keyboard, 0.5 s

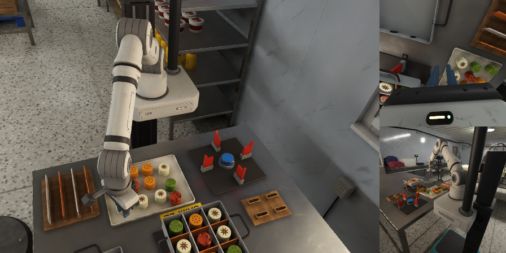R -136 787 481, 2 100 3, -72 -1 69, 17. Base. Camera 933, 5 67 74, 100 -8 0

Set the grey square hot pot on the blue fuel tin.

> a70 f44 s87 k1 e16 j1
